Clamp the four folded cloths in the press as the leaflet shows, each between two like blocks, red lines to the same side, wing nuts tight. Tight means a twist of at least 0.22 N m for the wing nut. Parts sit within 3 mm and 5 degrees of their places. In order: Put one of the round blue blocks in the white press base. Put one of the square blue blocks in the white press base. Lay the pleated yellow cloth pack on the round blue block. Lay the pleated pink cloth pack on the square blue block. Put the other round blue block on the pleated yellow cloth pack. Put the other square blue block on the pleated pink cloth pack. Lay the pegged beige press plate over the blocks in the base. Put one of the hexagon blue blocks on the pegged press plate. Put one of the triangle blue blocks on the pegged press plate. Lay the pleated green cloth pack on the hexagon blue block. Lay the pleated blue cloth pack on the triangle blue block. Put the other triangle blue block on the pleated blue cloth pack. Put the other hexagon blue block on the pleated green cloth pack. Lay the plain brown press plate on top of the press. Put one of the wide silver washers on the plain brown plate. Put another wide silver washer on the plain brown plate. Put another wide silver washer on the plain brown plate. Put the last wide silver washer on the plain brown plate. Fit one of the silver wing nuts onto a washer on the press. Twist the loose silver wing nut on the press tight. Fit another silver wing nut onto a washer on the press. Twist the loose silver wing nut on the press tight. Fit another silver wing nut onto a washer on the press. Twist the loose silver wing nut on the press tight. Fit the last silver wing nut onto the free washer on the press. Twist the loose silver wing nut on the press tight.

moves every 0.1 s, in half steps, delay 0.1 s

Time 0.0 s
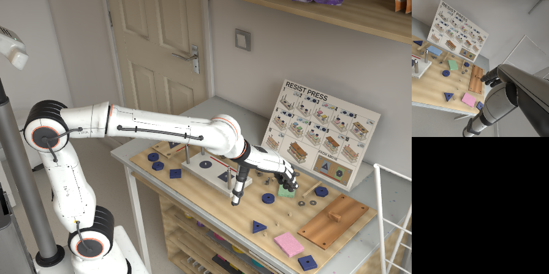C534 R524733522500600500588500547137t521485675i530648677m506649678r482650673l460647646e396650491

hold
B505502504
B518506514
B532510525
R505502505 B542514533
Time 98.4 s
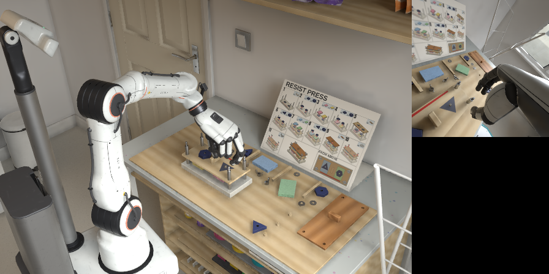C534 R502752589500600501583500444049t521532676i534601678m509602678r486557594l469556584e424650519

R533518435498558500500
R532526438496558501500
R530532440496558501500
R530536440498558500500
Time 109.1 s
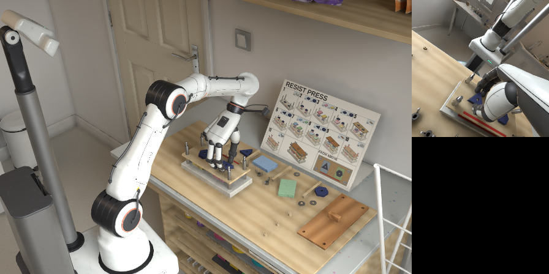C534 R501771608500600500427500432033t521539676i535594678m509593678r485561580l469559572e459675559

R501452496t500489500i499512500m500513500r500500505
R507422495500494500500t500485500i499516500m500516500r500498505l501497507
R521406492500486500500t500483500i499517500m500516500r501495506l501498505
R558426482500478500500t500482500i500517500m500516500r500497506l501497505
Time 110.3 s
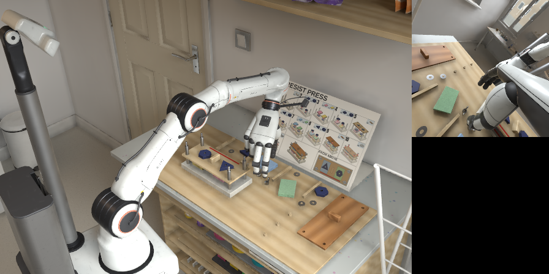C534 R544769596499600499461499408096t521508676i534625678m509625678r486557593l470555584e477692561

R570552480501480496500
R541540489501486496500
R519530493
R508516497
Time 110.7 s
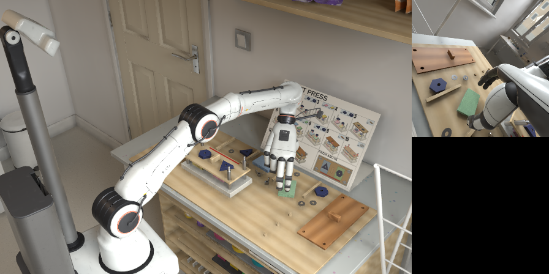C534 R556780593499600500473500404096t521508676i534625678m509625678r486557594l470555585e481698562

R502506498500498498500
hold
hold
hold
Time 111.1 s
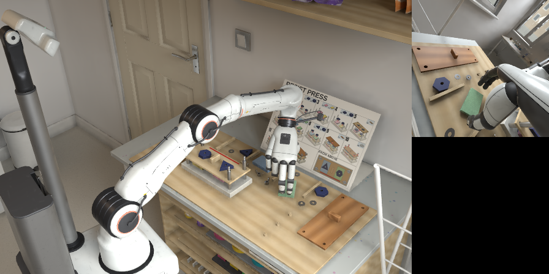C534 R557782592500600500474500403096t521508676i534625678m509625678r486557594l470555585e481698562

hold
hold
R500516498
R500532498
R500536498
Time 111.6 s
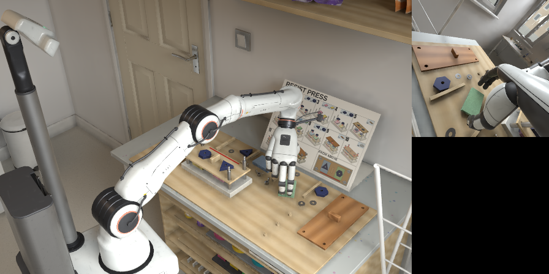C534 R557786592500600500474499403096t521508676i534625678m509625678r486557594l470555585e482700562

R500524498502500498500
R498512498
hold
hold
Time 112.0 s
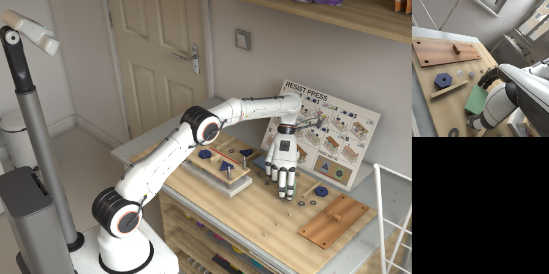C534 R557789592501600500474500403096t521508676i534625678m509625678r486557594l470555585e482700563

hold
Rt500506500i500494500m500494500
Rt500512500i500489500m500489500
Rt500508500i500496500m500496500r500500499l500500499
Rt501519499i499491500m500491499r500500496l501501497
Rt502530496i499486499m499487498l501501496
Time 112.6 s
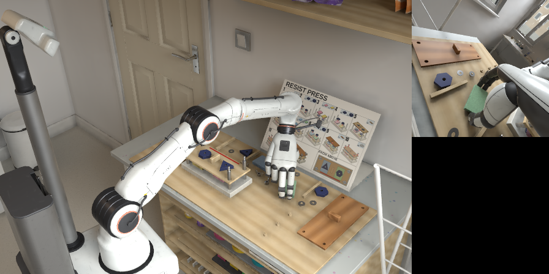C534 R557789592501600500474500403082t521515677i534618678m509619678r486557593l470555584e482700563

Rt502532495i499483499m499484497r500500496l501501496
Rt502533495i499480498m499482497r500500496l501501496
Rt501530495i499481498r500500496
Rt501528496i499483499m500484498r500501496l500501497
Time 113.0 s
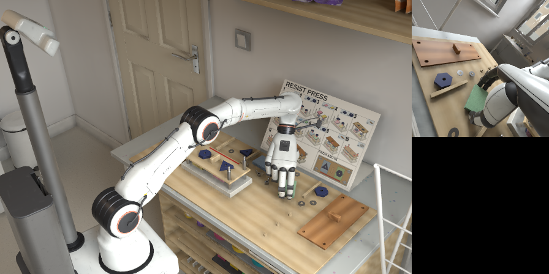C534 R557789592501600500474500403078t522518677i533617678m509617678r486557588l470557579e482700563

Rt501526497i499485499m500486498r500501496l500501497
Rt501524497i499486499m500488498r500501496l500501497
R500488498t501521498i499488499m500489498r500501496l500501497
R500470498t501520498l500501497
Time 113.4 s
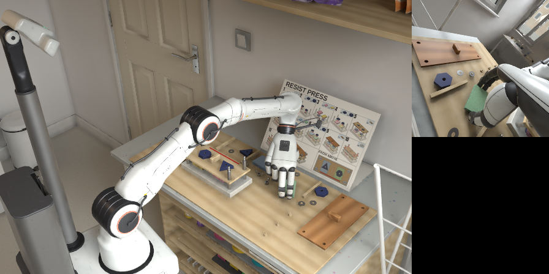C534 R557789592501600500474500403078t521518677i534617678m509617678r486558583l470558575e482700563

R499440496t501519498i499489499m500490498r499502498
R497414496r499502498
R490400502
R477396510
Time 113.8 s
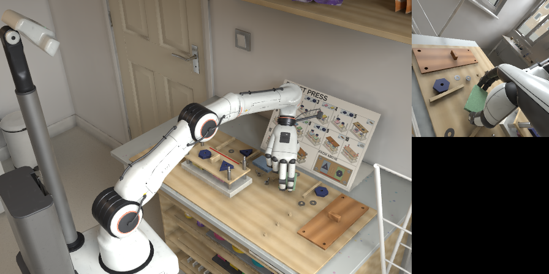C534 R557775592501600501474501403079t521517677i533617678m509617678r486560580l469559572e479694561

R453412520
R427438533
R408458542
R402468543
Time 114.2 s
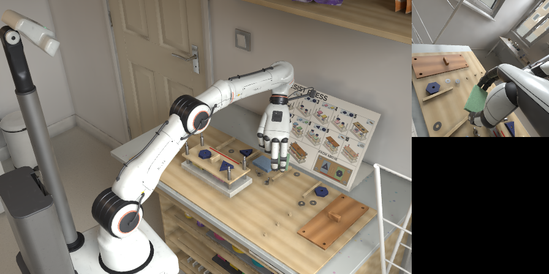C534 R543757600502600501474501403079t521517677i533616678m509617678r486560580l469559572e471685561

R402474543498504502500
R400476544498508502500
R400488546500516502500
R398500546500526502500
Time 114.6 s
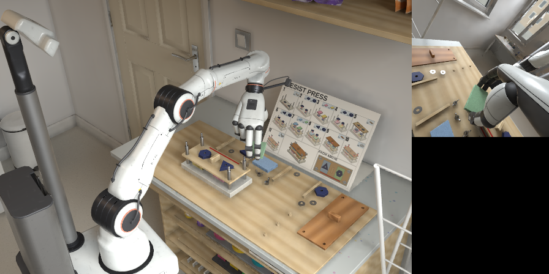C534 R525752609502600500470501405079t521517677i533616678m509617678r486560580l469559572e461679563

R400516544501534504500
R402528543501536504500
R402534543501536504500
R404534543501534504500
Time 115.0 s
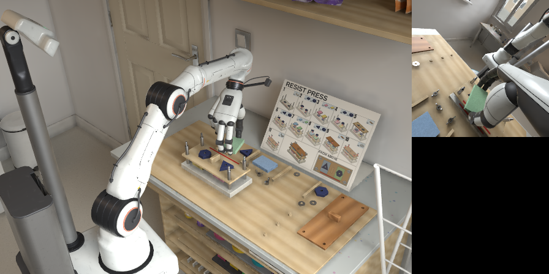C534 R504756619502600500448501415079t521517677i533616678m509617678r486560580l469559572e456679566

R411532538503532504500
R422528532502528502500
R441524524502522502500
R464522514503514504500
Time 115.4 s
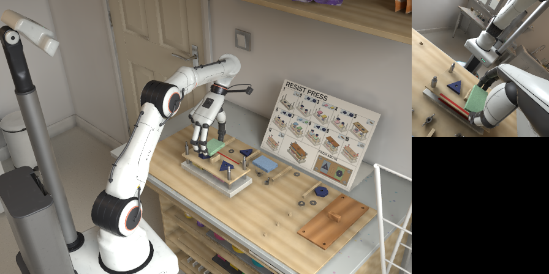C534 R486763627502600499430500428079t521517677i533616678m509617678r486560580l469559572e452678568

R481514507503508504500
R492506501
hold
R499498496502500502500
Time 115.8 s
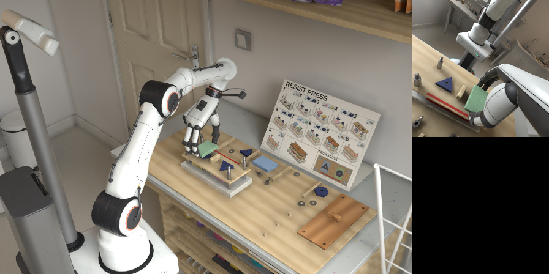C534 R483766629501600499427500432079t521517677i533616678m509617678r486560580l469559572e452679569

hold
hold
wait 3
R497500496
R497506496
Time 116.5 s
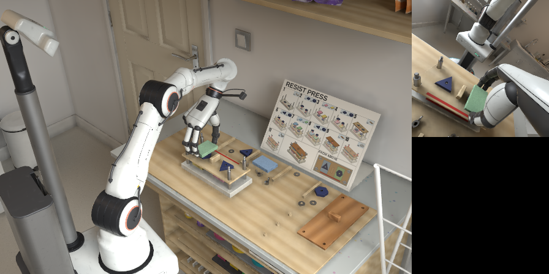C534 R482766629500600500426500432079t521517677i533616678m509617678r486560580l469559572e452678568

R497508496t502520498m499491499r500501499
R500508498
R500508498
R500510498
